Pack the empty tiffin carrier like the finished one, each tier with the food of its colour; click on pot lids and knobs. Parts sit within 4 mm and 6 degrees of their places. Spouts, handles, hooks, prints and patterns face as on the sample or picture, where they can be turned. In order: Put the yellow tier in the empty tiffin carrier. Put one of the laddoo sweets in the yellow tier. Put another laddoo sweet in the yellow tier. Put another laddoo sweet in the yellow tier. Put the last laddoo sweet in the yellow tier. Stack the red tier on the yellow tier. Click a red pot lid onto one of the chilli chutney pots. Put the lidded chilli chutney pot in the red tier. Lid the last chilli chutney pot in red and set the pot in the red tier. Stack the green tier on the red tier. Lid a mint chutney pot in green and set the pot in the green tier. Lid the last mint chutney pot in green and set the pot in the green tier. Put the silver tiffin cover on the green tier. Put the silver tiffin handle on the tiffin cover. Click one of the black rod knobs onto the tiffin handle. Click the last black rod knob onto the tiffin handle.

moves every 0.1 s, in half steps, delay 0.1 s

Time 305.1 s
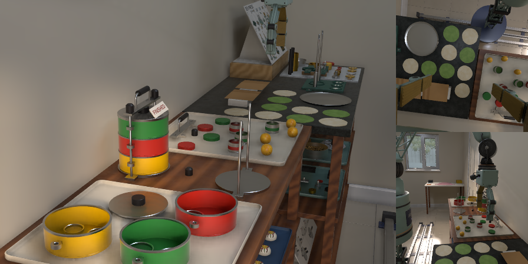C518 R570586737500600500469500405176e615401694

hold
R497496488
R492490473
R482484446500498500500
R474482421500496500500
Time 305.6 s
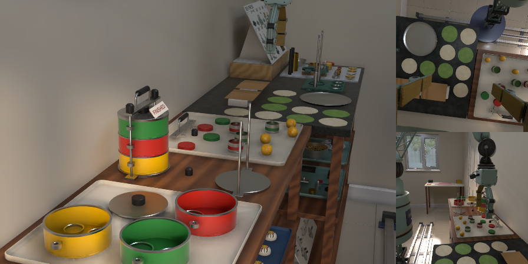C518 R569584734500600500469500405176e615400692

R469484403500492500500
R465488395500488500500
R461490395498486499500
R460492393496484500500
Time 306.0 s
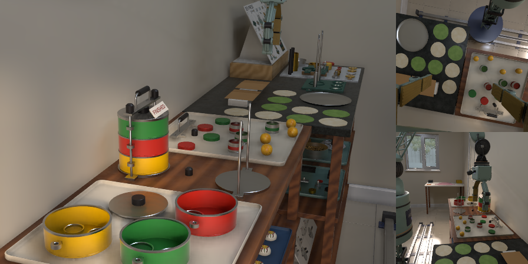C518 R561581711500600502476502403176e611395676

R460492393496482500500
R462492393496480500500
R458494392496480500500
R457498394496480500500
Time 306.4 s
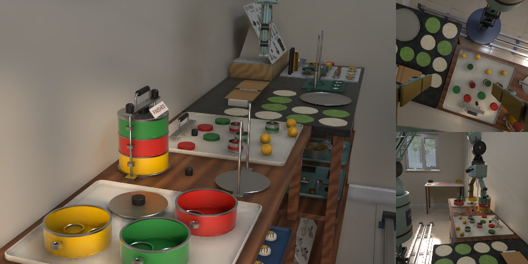C518 R553579688501600502489502401176e606393662

R457498394496480500500
R457500394495480502500
R457500396495480502500
R455502395495480502470
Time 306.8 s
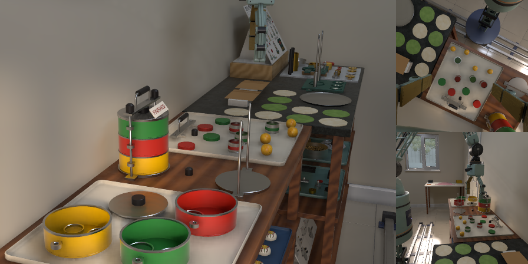C518 R544579666500600502504502400176e601393648

R453502394496480500500
R453504394496480500500
R452504396496480500500
R452506396495480502500
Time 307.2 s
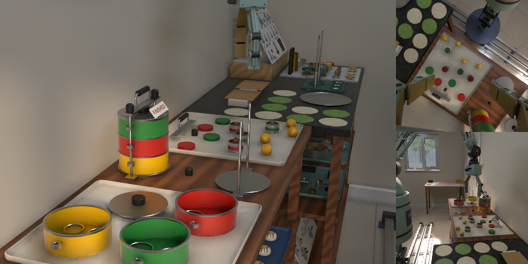C518 R534580644501600502518502402149e595395635

R452506396495480502500
R449508397497480503500
R448508396497480503500
R448508396495480502500
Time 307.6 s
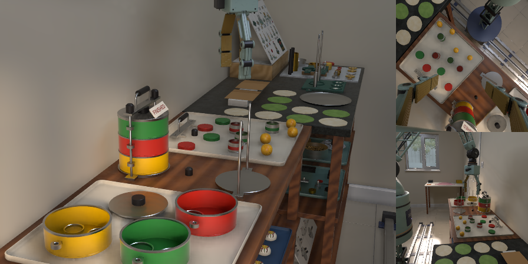C518 R524581623500600502532502405146e590398622

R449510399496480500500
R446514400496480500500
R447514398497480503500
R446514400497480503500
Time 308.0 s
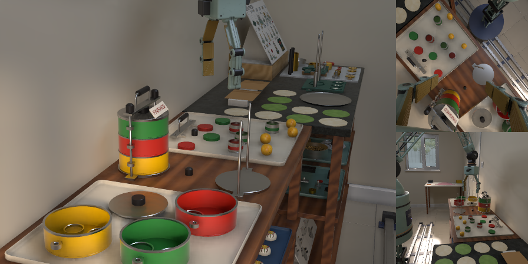C518 R515583604501600502543501410146e585403613

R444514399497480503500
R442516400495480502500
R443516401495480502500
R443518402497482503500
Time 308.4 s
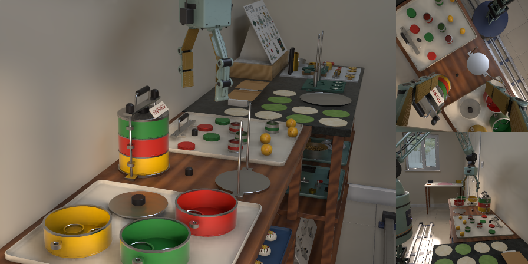C518 R502586581501600501557500418146e576412597

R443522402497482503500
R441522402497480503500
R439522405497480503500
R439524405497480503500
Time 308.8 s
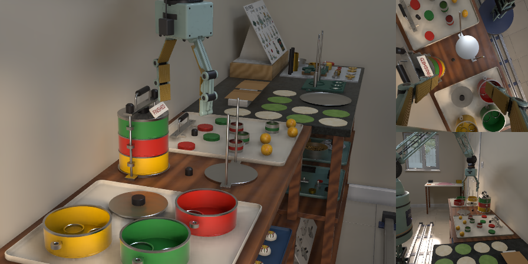C518 R492590563501600501567500426146e571420588

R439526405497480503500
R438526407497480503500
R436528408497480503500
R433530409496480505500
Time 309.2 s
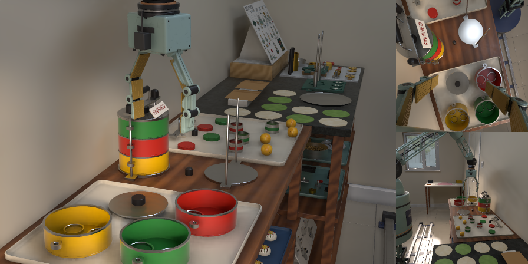C518 R479594543502600501577499436146e564433576

R433534409496480505500
R434534412498480505500
R434538412498482504500
R433538414497482503500
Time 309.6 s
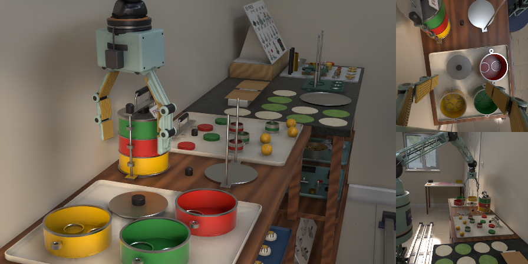C518 R464602522502600502586499449146e555456563

R430540416496484505500
R430544421496486505500
R436544428498490505500
R440544438498494505500
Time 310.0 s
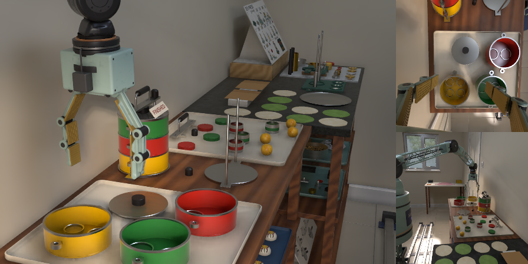C518 R451610506502600502591499458146e548483553

R446538448496496505500
R456536461
R467532475
R482518486
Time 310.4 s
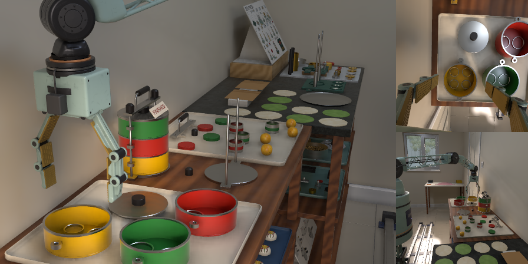C518 R443617497502600501592499460146e544508549

R491506496498500504500
R496500500
hold
hold
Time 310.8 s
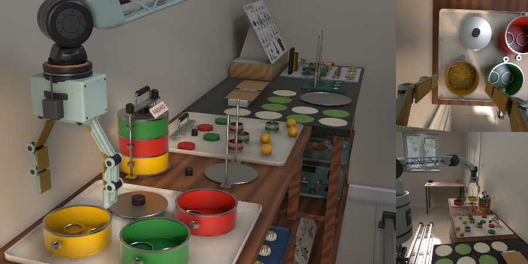C518 R442618496500600500592500460146e544509549

hold
hold
hold
hold
R500512500
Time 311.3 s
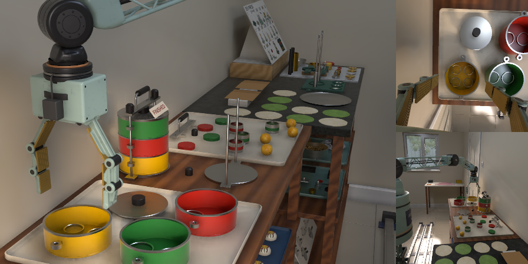C518 R442618496500600500592500460146e544508549

R500528500
R500542500
R500546500
R500548500
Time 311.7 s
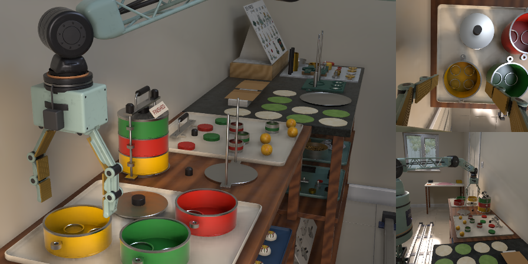C518 R442625496500600500592500460146e544514549

R500548500
R500540500
R500530500
R498516499
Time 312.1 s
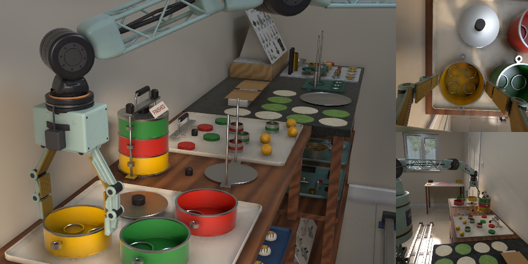C518 R442633496501600500592500460146e543519549

hold
hold
R500498500500500500481
hold
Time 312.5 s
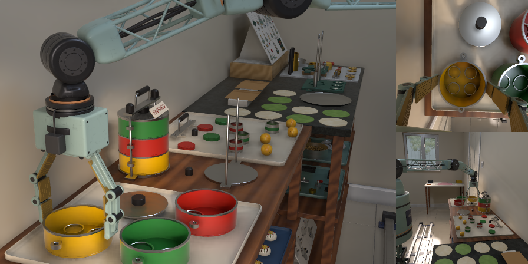C518 R442634496500600500592500460146e543520549

R500500500
hold
hold
hold
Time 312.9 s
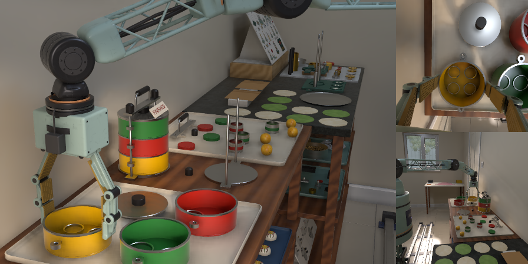C518 R442634496500600500592500460136e543520549

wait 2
R503484503
R506464507
R516442518500498500500
R527436527500498500500
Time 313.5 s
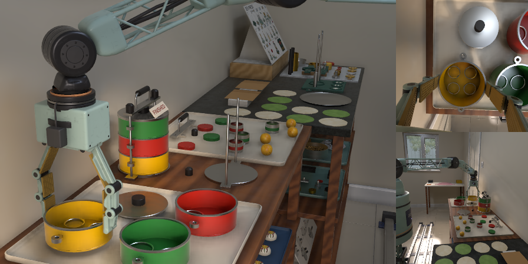C518 R443628498500600500592500460135e544509549

R538434539
R545432546501498498500
R551434553
R555432559502498496500
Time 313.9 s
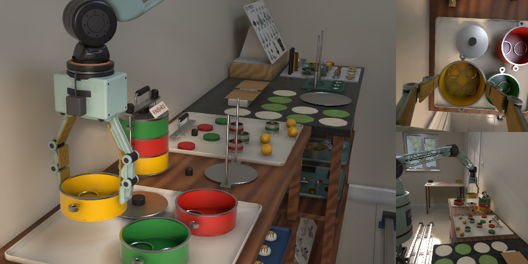C518 R452615507498600499592502461135e549478555

R559432563
R560436566502498495500
R561440569502496495500
R563444570
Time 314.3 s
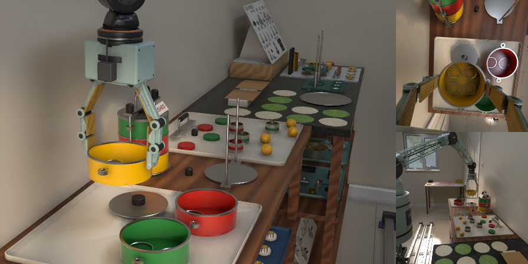C518 R463603519497600499593502463135e554458561

R565446570502498495500
R564448572
R565452575505498493500
R567456576504496495500
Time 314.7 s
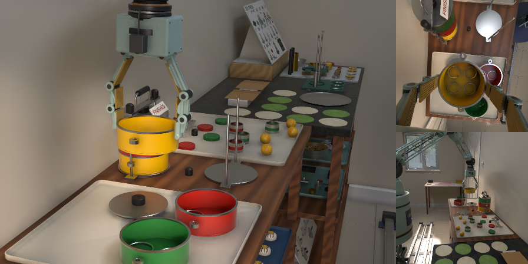C518 R478591536498600499593502465135e566433572

R570460575502496495500
R569464576502498495500
R568468578502498495500
R570474579
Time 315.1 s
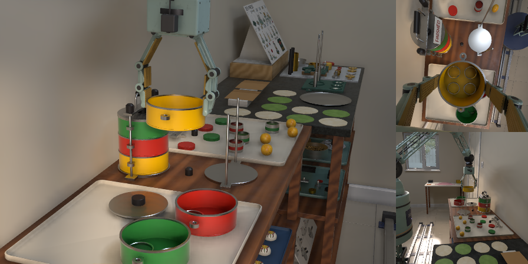C518 R491584550498600499594502466135e573421580

R569478581502498495500
R569484581502496495500
R568488578
R565496575
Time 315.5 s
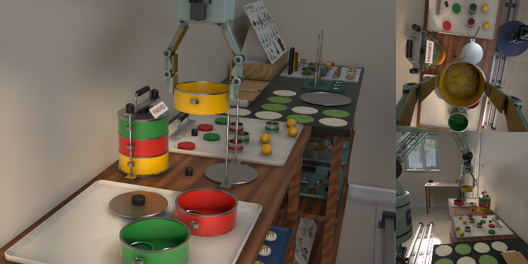C518 R508580569498600498595501469135e584407592

R556504566503498497500
R542512549
R526514531
hold
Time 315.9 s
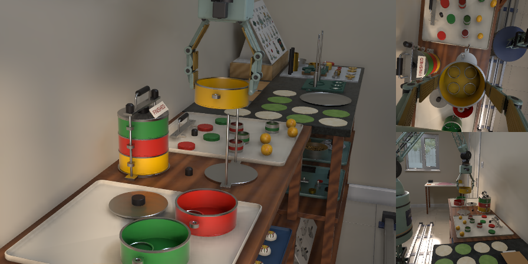C518 R517581579498600499595501469135e587403597

hold
R498500499
hold
hold
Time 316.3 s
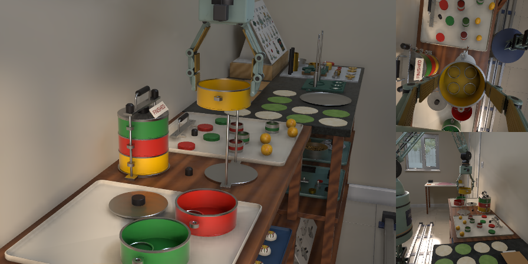C518 R518582580500600500595500470135e586403597

hold
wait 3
R510500513
R521500527
R530500537
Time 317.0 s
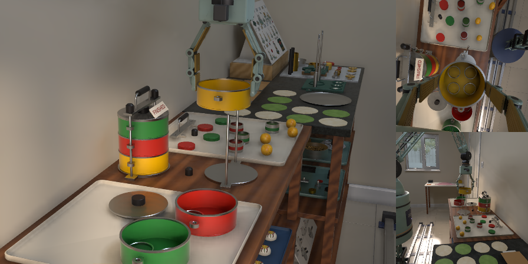C518 R518582581500600500595500470135e587403598

R532504541
R524520530
R512532516
R504540506
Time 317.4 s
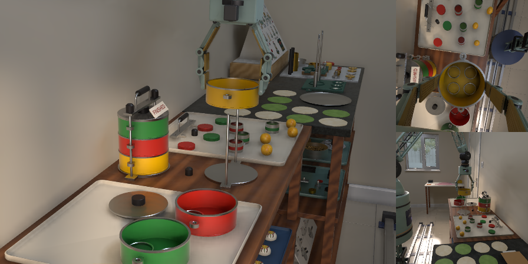C518 R524584588499600499595501469135e588401602

R501538503
R500532500
R501524498
R500520500
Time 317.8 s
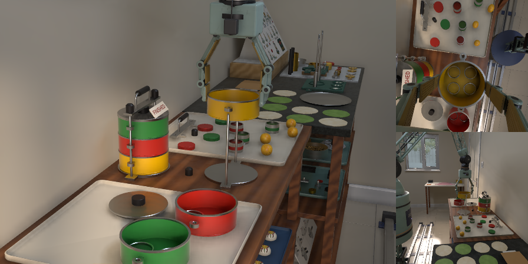C518 R525593589500600500595500470135e582406601

R500518500
hold
hold
R500498500
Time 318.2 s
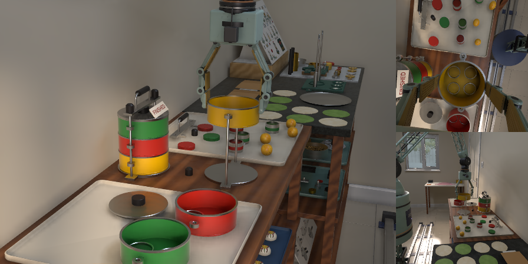C518 R525596589500600500595500469135e580408601

hold
hold
hold
R500516500
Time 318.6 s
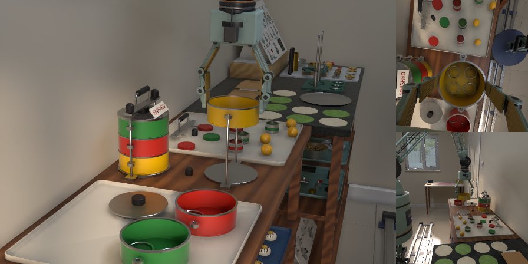C518 R524596589500600500595500469135e580408601

R500538500
R500562500
R500572500
R500578500
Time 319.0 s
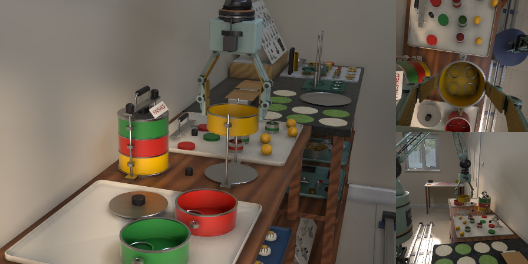C518 R525605589500600500595500469135e573415599

R500580500
R500580500
R500578500
R500564500
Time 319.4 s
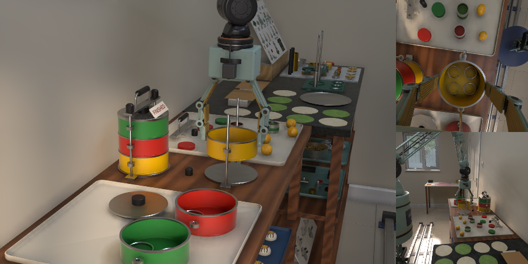C518 R524620589500600500595500469135e564425597

R500546500
R500530500
R500522500
hold
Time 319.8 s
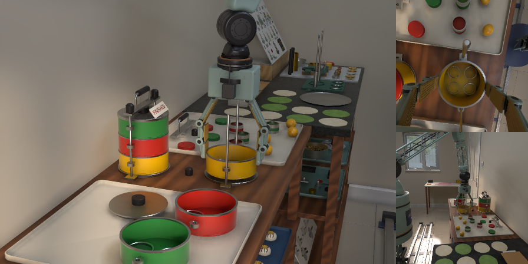C518 R524631589500600500595500469135e558434596

hold
hold
R502500501500500500514
hold
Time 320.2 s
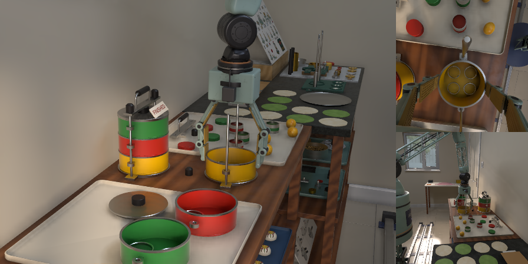C518 R524633589499600500595500469135e557435596

hold
hold
hold
hold
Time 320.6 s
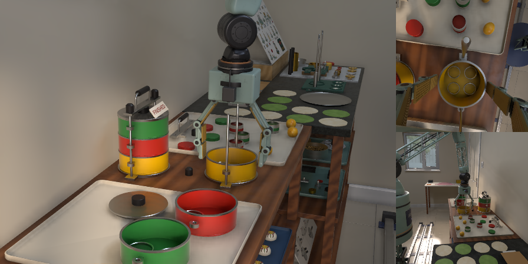C518 R525633589500600500595500469150e557435596

R500484500
R500466504500502500500
R504452521500504500500
R506450540500508500500
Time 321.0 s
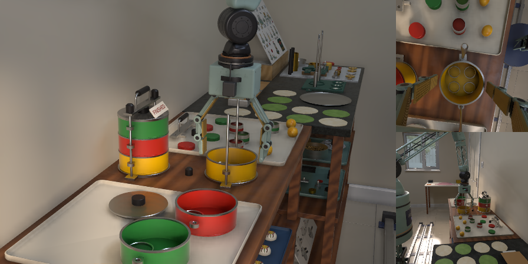C518 R525627590499600500595501468150e560430598

R517460566501512498500
R526470586501516498460
R535486594501516498460
R546494593501516498460
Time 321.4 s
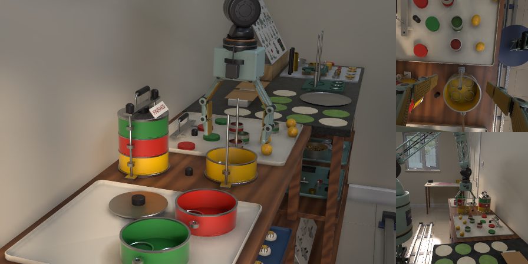C518 R530620607499600500591500459150e564423611

R559502585501516498500
R566508577503516499460
R573512558503514499460
R572516540501512498460
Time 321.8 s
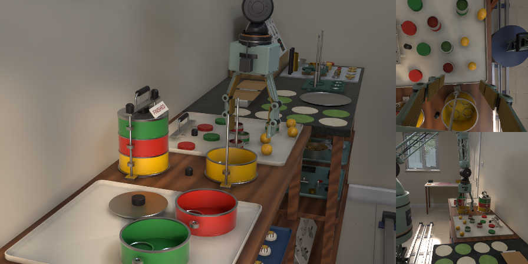C518 R543621623499600499586501449098e565421623

R558518521502508496460
R538518508502504496464
R520512500
hold
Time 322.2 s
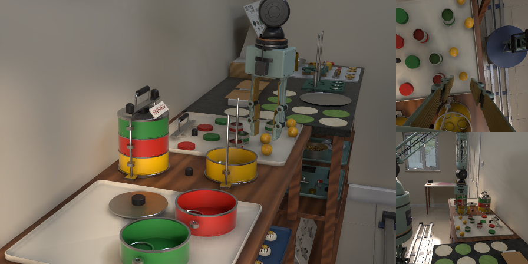C518 R551624626499600500584501445049e564422626

hold
hold
hold
R500500500500500500500
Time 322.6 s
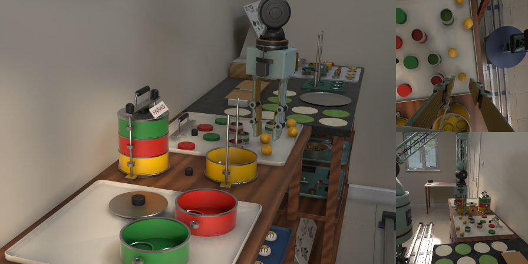C518 R552625626500600500584500445048e564423626

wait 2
R500512500
R500526500
R500538500
R502540501
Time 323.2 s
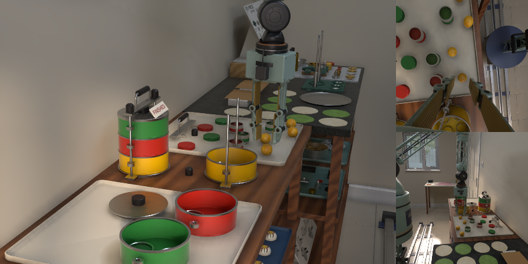C518 R552629626500600500584500445048e560427626

R502536501
R500528500500500500484
R500514500
R500506500
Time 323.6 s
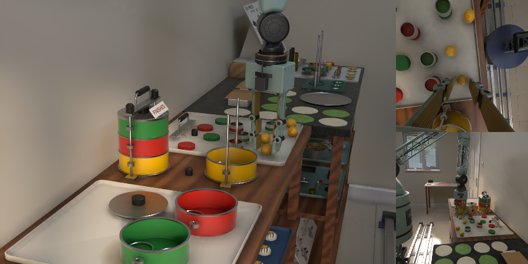C518 R552635626501600500584500445038e556433626

hold
hold
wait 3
R500490496
R504478486500502500500
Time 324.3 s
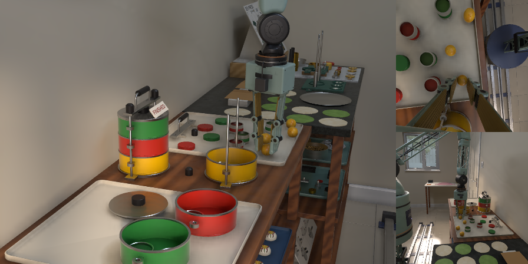C518 R552635626500600500584500445033e556432625

R507468468500508500500
R510466448500514500500
R504464427500518500500
R500460415500522500500
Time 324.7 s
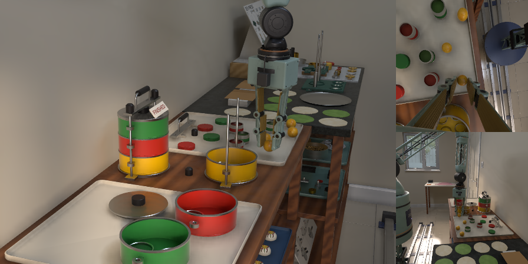C518 R553629618500600500580500439033e562425616

R488462414500526500500
R473462418500526500500
R451466428501524498500
R434468440501522498500
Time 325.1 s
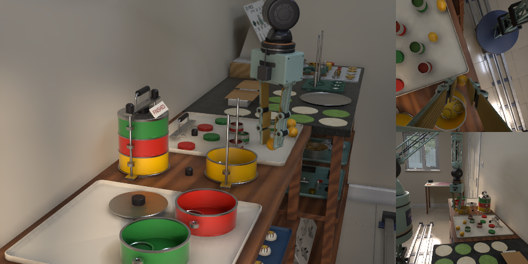C518 R550621601499600500567500426033e568419602

R428482460498520499500
R426494478497520501500
R440504493497514501500
R460510502
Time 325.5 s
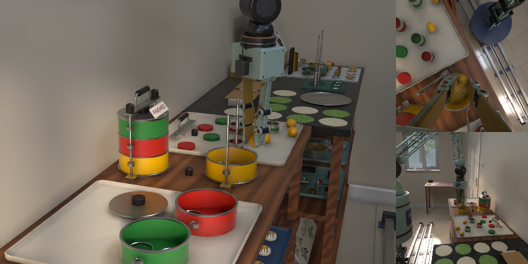C518 R537618593501600501557501418033e569420599

R481508505
hold
hold
hold
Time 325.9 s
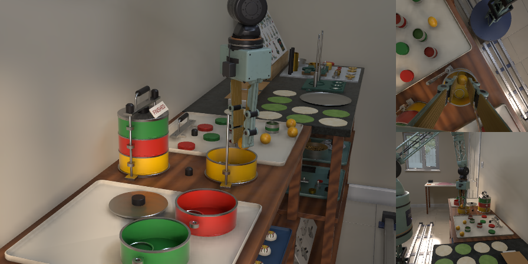C518 R532619593501600500555500416033e567422600

hold
R500500500
hold
hold
hold
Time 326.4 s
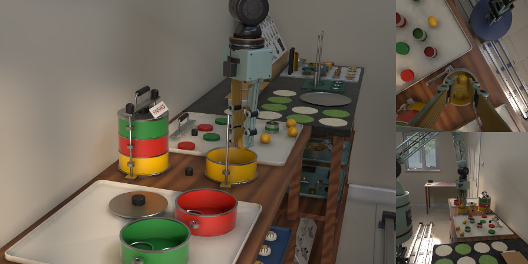C518 R532619593500600500555500416033e567422600

R500516500
R500534500
R500550500
R500552500
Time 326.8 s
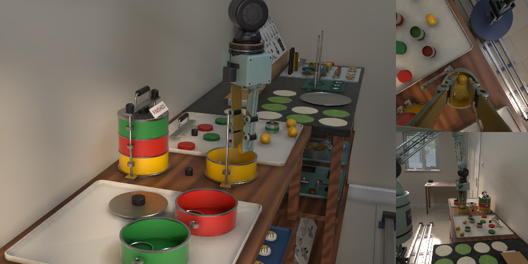C518 R532624593500600500555500416033e564424600

R500542500
R499530502
R500520500
R500516500
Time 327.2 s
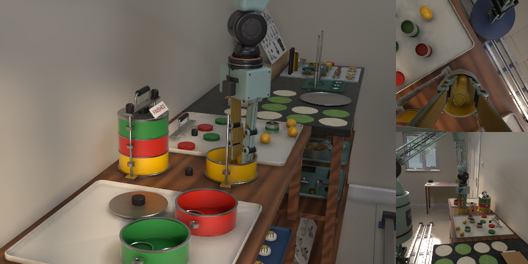C518 R532632594500600500555500416033e559432599

R498510499
hold
hold
hold
R500500500500500500505
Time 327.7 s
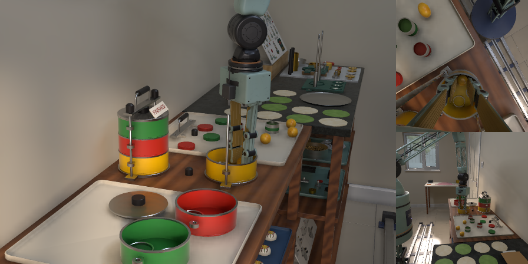C518 R532633593500600500555500416033e557434598

hold
hold
hold
hold
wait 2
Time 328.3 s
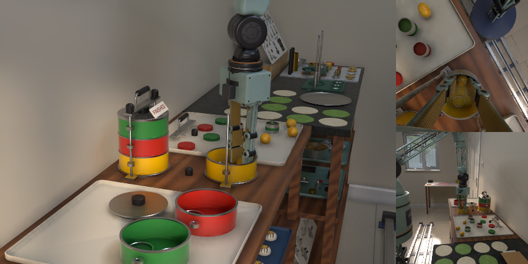C518 R532633593500600500555500416038e557434598

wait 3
R500482500
R500460500
R500430500
R502414501
